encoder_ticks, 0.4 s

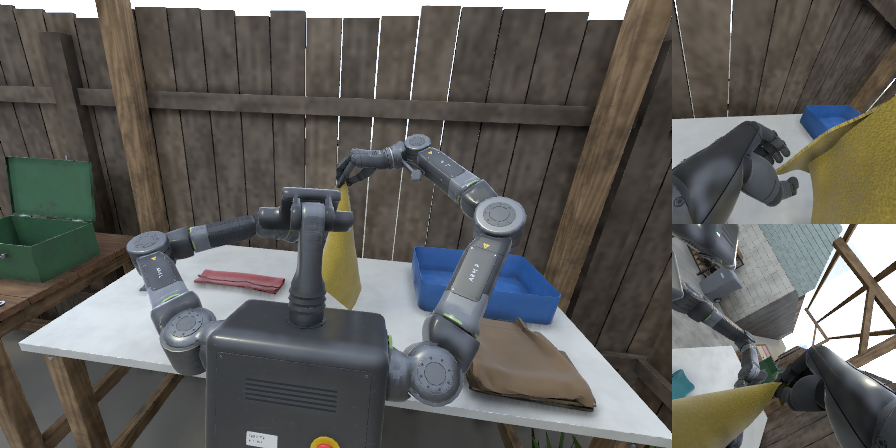R joints 151 29 -110 67 10 70 95, 482 -11 445, 15 65 -75, -44 72 53, 0, tips 16 44 124, 23 54 127, 2 48 124, -13 47 122, -27 49 109. L joints 118 50 -90 108 97 -36 73, 543 36 210, -12 -80 -59, -99 15 0, 30, tips 15 -23 124, 21 -68 125, 4 -67 125, -12 -70 121, -28 -69 109. Torso joints 144. Base. Camera -367 -99 641, 93 11 -35, 13 -99 4
3764,2377,797,2810,2161,2850,3129,0,16,44,124,23,54,127,2,48,124,-13,47,122,-27,49,109,3389,2618,1028,3281,3150,1634,2874,30,15,-23,124,21,-68,125,4,-67,125,-12,-70,121,-28,-69,109,144,0,0,2048

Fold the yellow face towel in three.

3764,2377,797,2809,2160,2851,3129,0,20,79,104,19,30,115,5,41,120,-13,47,122,-28,49,109,3389,2618,1028,3281,3150,1634,2874,18,15,-28,124,21,-62,125,4,-59,125,-13,-63,121,-27,-60,109,144,0,0,2048
